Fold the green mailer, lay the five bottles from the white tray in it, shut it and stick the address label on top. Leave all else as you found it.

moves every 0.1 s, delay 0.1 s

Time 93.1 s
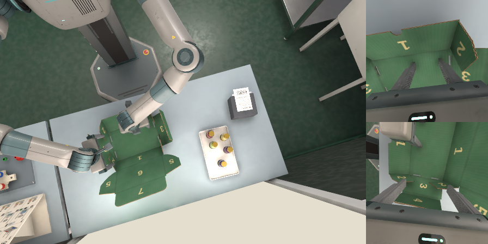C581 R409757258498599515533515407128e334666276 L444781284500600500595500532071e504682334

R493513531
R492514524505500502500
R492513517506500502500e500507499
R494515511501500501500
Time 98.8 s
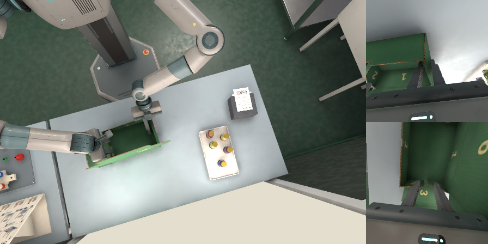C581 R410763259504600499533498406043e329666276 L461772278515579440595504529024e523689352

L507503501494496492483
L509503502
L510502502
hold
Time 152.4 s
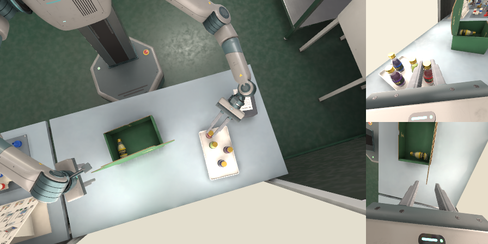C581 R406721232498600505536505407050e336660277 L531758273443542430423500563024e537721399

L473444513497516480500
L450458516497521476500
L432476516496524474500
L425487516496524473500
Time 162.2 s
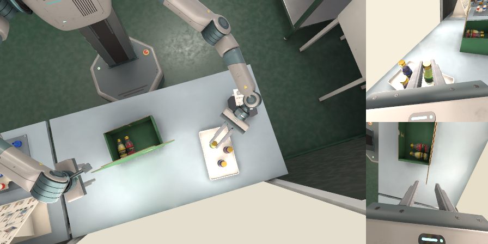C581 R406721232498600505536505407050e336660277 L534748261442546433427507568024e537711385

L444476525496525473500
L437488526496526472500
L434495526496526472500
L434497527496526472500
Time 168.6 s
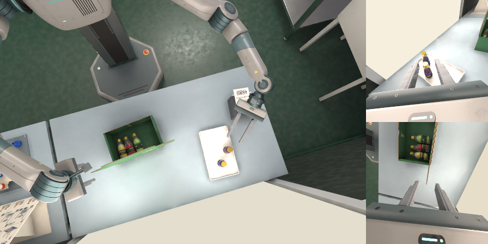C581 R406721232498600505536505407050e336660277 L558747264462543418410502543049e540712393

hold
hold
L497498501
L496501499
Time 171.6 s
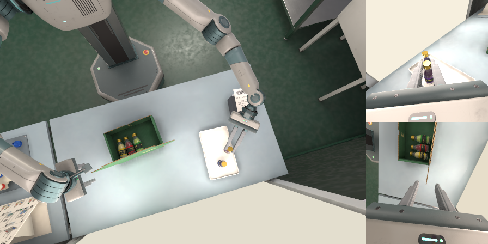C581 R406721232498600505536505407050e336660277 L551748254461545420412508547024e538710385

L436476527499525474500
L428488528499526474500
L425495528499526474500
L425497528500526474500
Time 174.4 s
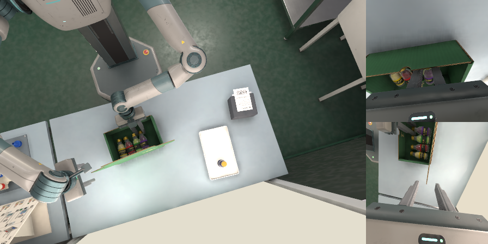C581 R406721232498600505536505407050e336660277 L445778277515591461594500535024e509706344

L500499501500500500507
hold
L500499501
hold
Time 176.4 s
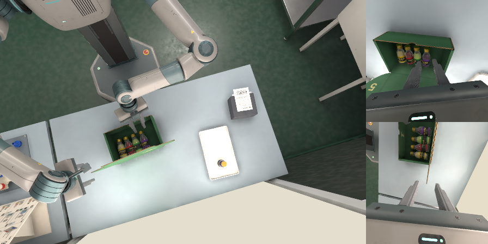C581 R405721232498600505536505407050e336660277 L450752281500592460577526559039e522697353

L536486509497473528503
L537489508497473528500
L537490508496473528503
L538491507496472528500
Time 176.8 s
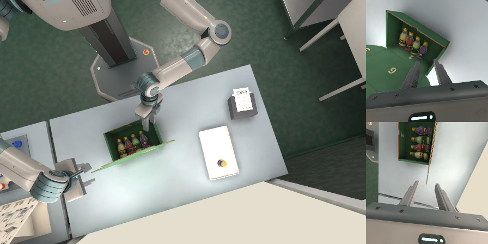C581 R406721232498600505536505407050e336660277 L463748283483587454540549577045e535702372

L538490507496472528500
L540490505497473528500
L542490503497473528505
L546490498496473528500
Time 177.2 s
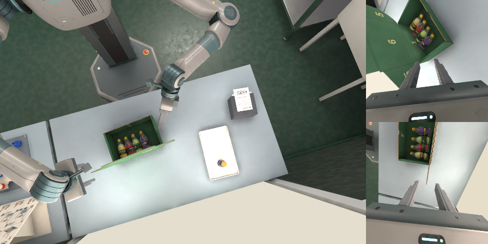C581 R406720232498600505536505407050e336660277 L477745285472578443494558582050e543705393

L551491492496473528500
L559492482496473528500
L565493473497474527500
L570494466497475525500
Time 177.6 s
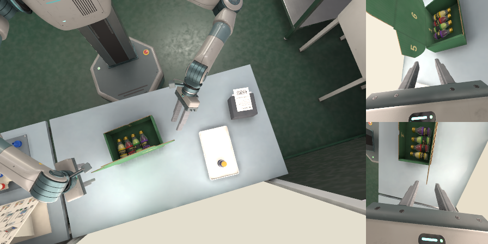C581 R406720232498600505536505407050e336660277 L497743279468565431450551570050e546706406

L572494462497476524500
L573495461497476523500
L573495460497476522500
L573497460497476522500
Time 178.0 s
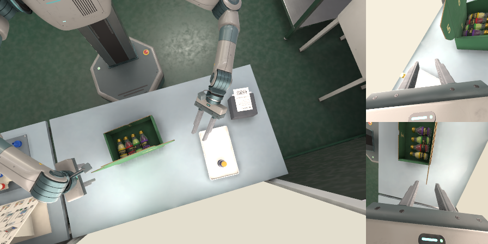C581 R406721232498600505536505407050e336660277 L523741265472554421420533550050e544709404

L571500459496476523500
L559512458496475524500
L544523459497476524500
L524522470498482517500
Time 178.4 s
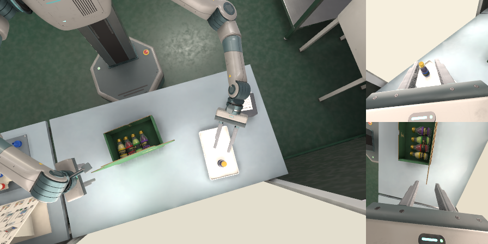C581 R406721232498600505536505407050e336660277 L545745251482544412403508524050e539715394

hold
hold
L498499500
hold
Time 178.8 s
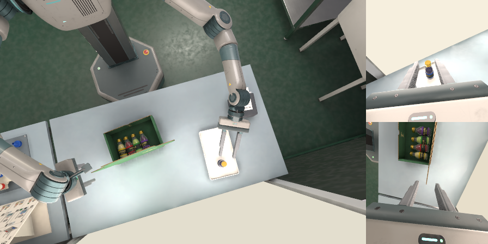C581 R406720232498600505536505407050e336660277 L548748247486542410401500515050e537717391

hold
hold
hold
L497497500
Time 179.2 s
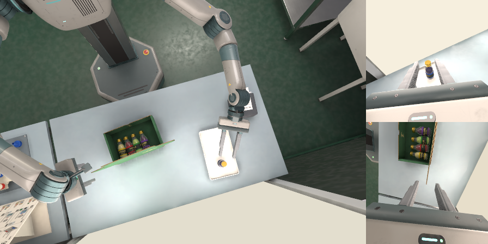C581 R406721232498600505536505407050e336660277 L548748247486542410401501515050e537717391

hold
L497497500
hold
hold
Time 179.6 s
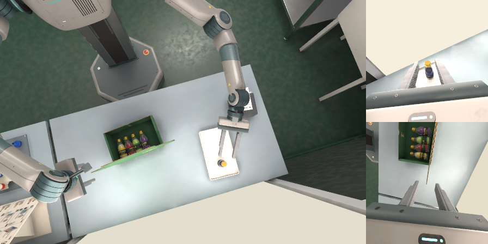C581 R406721232498600505536505407050e336660277 L548748247486542410401501516050e537717390

hold
L496512488
L494525475
L493529471
L494523475
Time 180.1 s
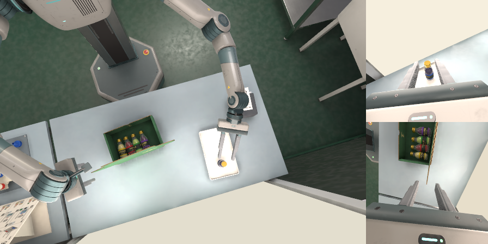C581 R406720232498600505536505407050e336660277 L547753241486542410401500516050e531720382

L496513487
L497505495
hold
L499498501
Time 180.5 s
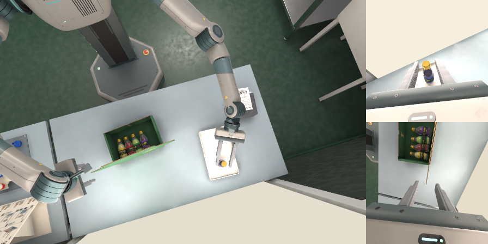C581 R406721232498600505536505407050e336660277 L546758236486542410401501516050e528722378

hold
L499498501500500500460
L499498501500500500460
L499498501500500500464
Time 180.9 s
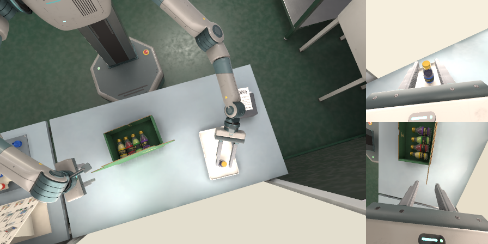C581 R406721232498600505536505407050e336660277 L546758236486542410401501516024e528722378

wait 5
L499498502
hold
hold
hold
L496473506500506494500
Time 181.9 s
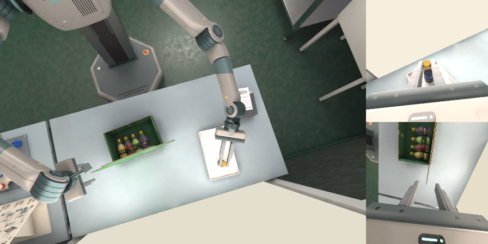C581 R406721232498600505536505407050e336660277 L546758236486542410401500516023e528722378

L491450512501512487500
L475443522502519480500
L457457532503524475500
L441476539503527473500
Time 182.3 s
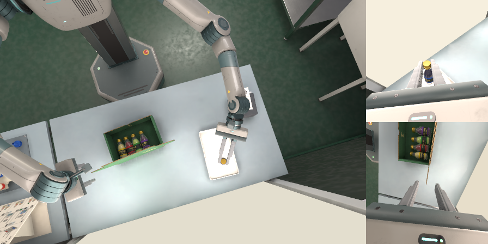C581 R406720232498600505536505407050e336660277 L539743243479547415408520534023e536713384

L434488542504529472500
L431495544504529472500
L430497544504529472500
L430498544504529472500
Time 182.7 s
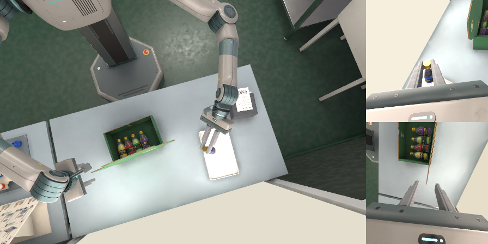C581 R406721232498600505536505407050e336660277 L517740257471560425435545562023e542708393

L430497544504529472500
L432498545504529472500
L433498544504528472500
L436499541504528472500
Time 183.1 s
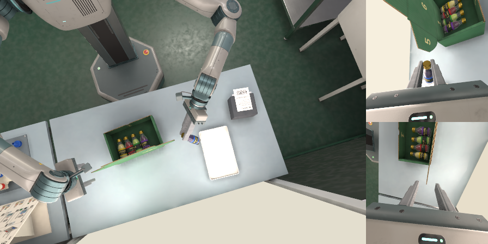C581 R406721232498600505536505407050e336660277 L494740273470573438477557579023e544703393

L440500536504528472500
L447502527504529472500
L454505520504529472500
L460507512504528472500
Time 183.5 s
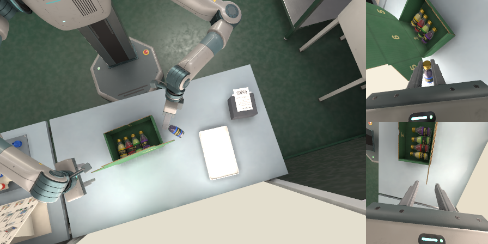C581 R406721232498600505536505407050e336660277 L475741283479584450524554581023e541699382

L465509508503528471500e479487451
L469510503503528471500
L472511501504528471500
L474514498504527472500
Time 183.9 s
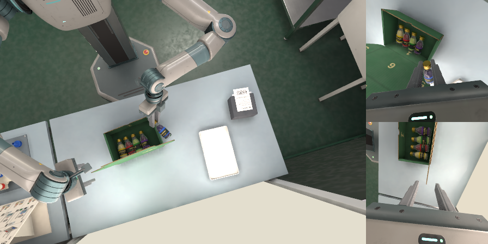C581 R406721232498600505536505407050e336660277 L464745285494591459566535567023e533695366

L475519497503527472500
L477531495503526473500
L480544494503523476500
L488558493502516484500
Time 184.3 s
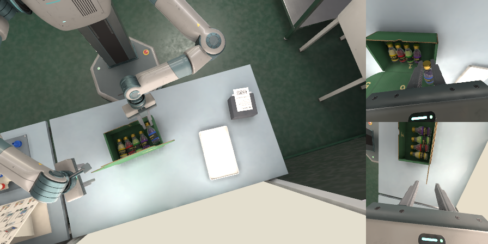C581 R406721232498600505536505407050e336660277 L456755283511592462590507543023e522695351

L495566494
L500557497
L501541499
L500523500499500500500
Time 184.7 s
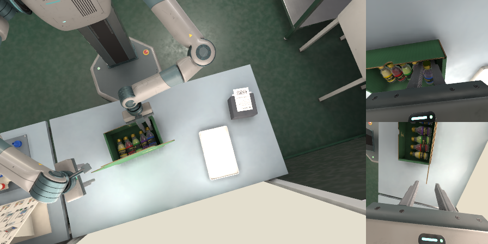C581 R406721232498600505536505407050e336660277 L455775281515591462593500536023e517704350

L499513501
hold
L500502501500500500510
L500500501500500500508
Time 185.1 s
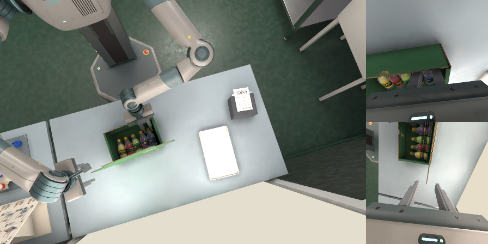C581 R405721232498600505536505407050e336660277 L455779281515591461593500536027e516706351

hold
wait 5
L501499501
hold
hold
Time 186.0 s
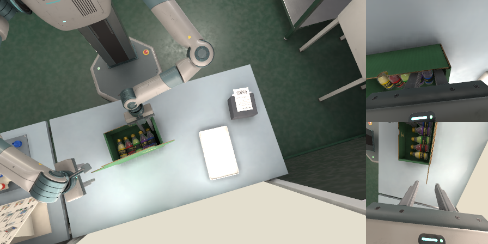C581 R406721232498600505536505407050e336660277 L455779281515591461593500536032e516706351

hold
L498474506500497501500
L498448509500493502500
L501428509502486504500
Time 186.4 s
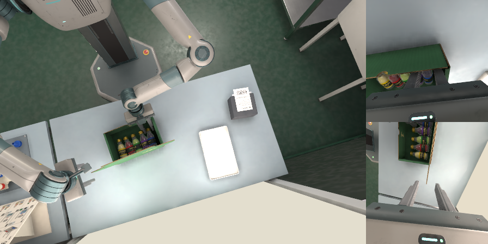C581 R406721232498600505536505407050e336660277 L455775281515591462593500538031e517703350

L507426507503479505505
L517432504505472507500
L525441503505467509504
L532450502506464510500e509471501
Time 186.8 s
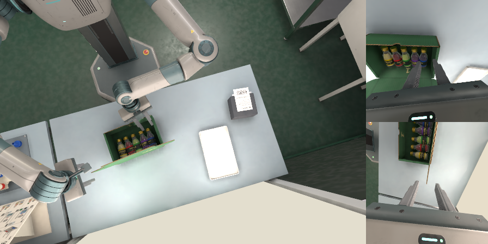C581 R405721232498600505536505407050e336660277 L458750283518593469579505560040e519691348

L534457502506463510504e511465503
L534459501506463510500e512456504
Re504498500 L533459500506463510503e512458505
Re505498500 L533460499506463510500e510459506
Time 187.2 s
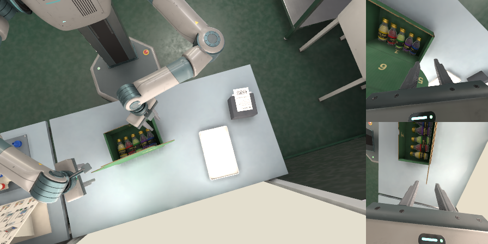C581 R406721232498600505536505407050e336660277 L470735283516597484545507589047e523678349

L532462495505463510503e507467504
L530467487505463510500
L528474476505463510500
L523485461505466509500
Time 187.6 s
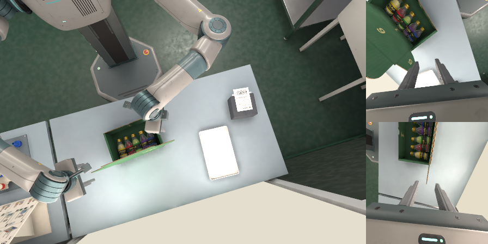C581 R406720232498600505536505407050e336659277 L481723280508600497500503600050e525668350

L518493449505468508500
L511499457503477505500
L505501475501487502500
hold
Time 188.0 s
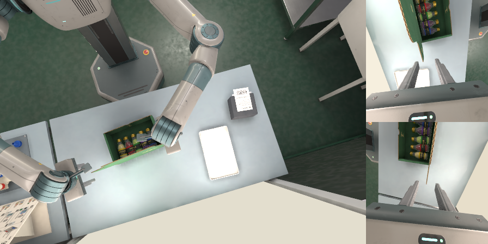C581 R406721232498600505536505407050e336659277 L487720265498600505466495594050e516667342

hold
hold
R500512502499500500500 L499512501
R499526501 L499526501
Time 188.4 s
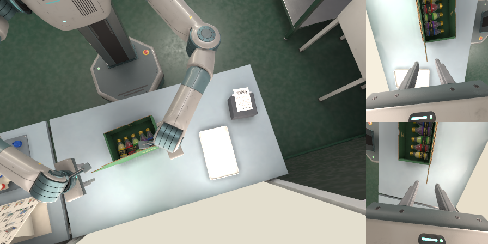C581 R406720232498600505536505407050e336659277 L487721264498600504464496593050e515667342

R499536502499500499500 L499536502
R499536502498500499500 L500536502
R499528502 L499528502499500500500
R499518503499500500460 L499518502499500500460
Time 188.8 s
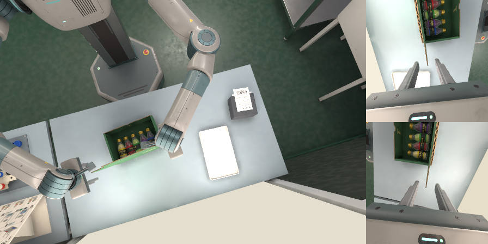C581 R405733232499600503536504407050e334666276 L487733264499600504464496593050e516674342

R499508502500500500460 L499509502499500500460
R500503502500500500460 L499503501500500500461
R500500501500500500488
hold
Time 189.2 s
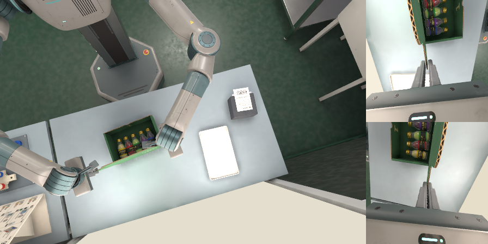C581 R405736232499600503536503407002e334667276 L487736264499600503464496593002e516675343

hold
R500500502500502500500 L499499502500498500500
R498499507499511500500 L497499507500488500500
R497499514499522500500 L493498512499478499500
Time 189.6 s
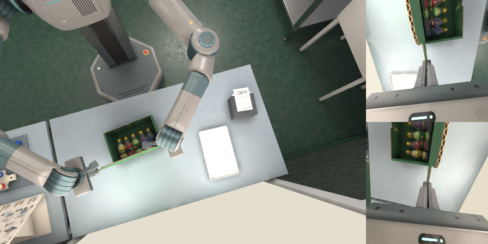C581 R405736233498600503535504406002e334667276 L487736264498600503462496593002e517675343

R496499519498530500500 L490498516499470499500
R497499521498533500500 L488499517499467499500
R499500521498534499500 L486499516498466499500
R501500522498534499500 L485499516498466499500
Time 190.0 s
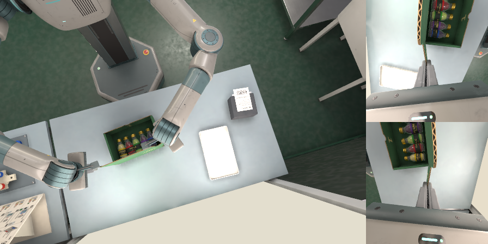C581 R404736238499600501501501400002e328667276 L484736269499600501433499575002e520677346

R503500522498534498500 L483500514498466500500
R504501522497534498500 L482500513497466500500
R506501521497534498500 L481500512496466500500
R507502521497533497500 L481501511496466500500
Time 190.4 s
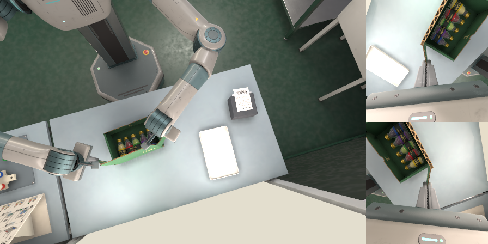C581 R405736245501600498461498408002e324667277 L479736274501600497409502542002e522678348

R508502520497533496500 L480501509495466500500
R509503519496533496500 L480502507495467501500
R510503518496533495500e501500500 L480502506494467501500
R511503517496533495500e504501500 L480502505494467501500e497506498
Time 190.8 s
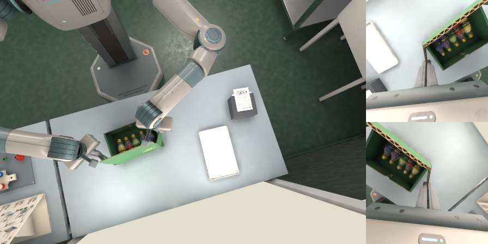C581 R408737252503600492428497431002e323667277 L472737277503600492400503502002e522681349

R512503516496533494500 L480503503493467502500e494507495
R512505515494532493500 L481504503491469501500e495510497
R506510515488522491500 L485509507485478498500e503513505
R499515517481512490500 L489514513480489495500e509518513
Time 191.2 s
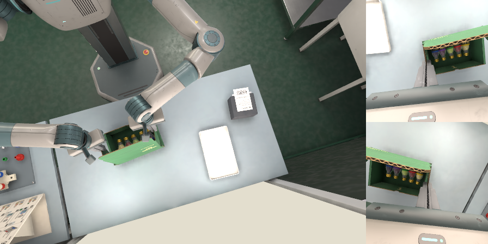C581 R412739257506599484407499463002e324668277 L465739278506599484406500465002e521684348

R494520518477504489500 L492519517476496492500
R492522517475501490500 L493521518475499491500
R493524515475501490500 L494523516475499490500
R494525513475501490500 L496524514475499490500
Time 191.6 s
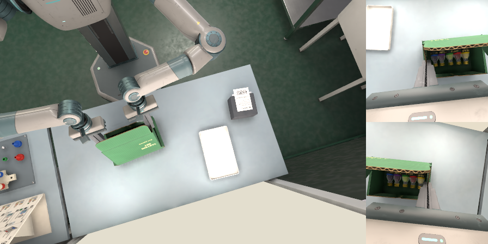C581 R411746263516589457405502468002e317676278 L462746283517589457408498460002e525692354

R495526511475501489500 L496526511475499490500
R496525509476500490500 L497525510476500491500
R497518507484500493500e501531505 L497517507483500494500
R498509504492501496516e503516503
